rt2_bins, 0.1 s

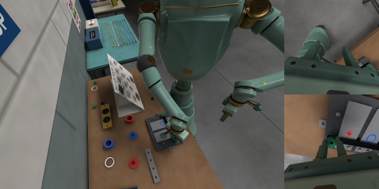R 483 -27 55, 0 0 -100, -57 -82 0, 24. L 337 225 142, -1 0 -100, 84 -54 0, 66. Base. Camera 802 -66 806, -61 -23 -76, -24 97 -10

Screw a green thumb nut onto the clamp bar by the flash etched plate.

0 128 128 128 128 127 87 253 128 128 128 128 128 128 103 128 128 128
